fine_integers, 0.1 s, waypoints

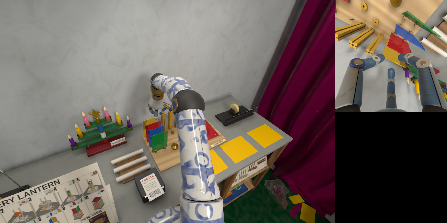R 690 -153 223, 20 0 -98, 0 100 0, 36, tips 0 -26 147, 23 13 147, -22 13 147. Base. Camera 16 112 858, 68 -34 -65, -45 -89 0
68996,-15347,22274,43,29445,-20,3563,0,-2580,14658,2259,1277,14652,-2236,1267,14651,0,0,0

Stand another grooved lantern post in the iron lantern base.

68934,-15243,22276,41,29445,-34,3576,0,-2571,14610,2273,1276,14648,-2249,1266,14647,-1,-4613,15
